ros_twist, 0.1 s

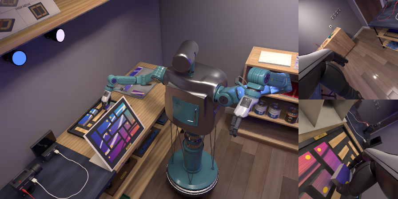R 305 -615 86, 3 -23 -97, 99 17 -1, 29, tips 15 16 125, 15 76 125, 6 45 63. L 386 416 511, 0 0 -100, -100 0 0, 96, tips 15 12 123, 21 -106 124, 4 -106 125. Base. Camera 1155 610 1271, -58 -52 -63, -61 79 -9

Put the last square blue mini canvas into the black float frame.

right_twist: {linear: {x: 0.301, y: -0.024, z: -0.003}, angular: {x: 0.02, y: 0.03, z: 0.04}}
right_gripper: {position: 0.014}
right_thumb: {thumb_x: 0.000, thumb_y: 0.000, thumb_z: 0.000}
right_index: {index_x: 0.000, index_y: 0.000, index_z: 0.000}
right_middle: {middle_x: 0.000, middle_y: 0.000, middle_z: 0.000}
left_twist: {linear: {x: 0.000, y: 0.000, z: 0.000}, angular: {x: 0.00, y: 0.00, z: 0.00}}
left_gripper: {position: 0.096}
left_thumb: {thumb_x: 0.000, thumb_y: 0.000, thumb_z: 0.000}
left_index: {index_x: 0.000, index_y: 0.000, index_z: 0.000}
left_middle: {middle_x: 0.000, middle_y: 0.000, middle_z: 0.000}
cmd_vel: {linear: {x: 0.000, y: 0.000}, angular: {z: 0.00}}
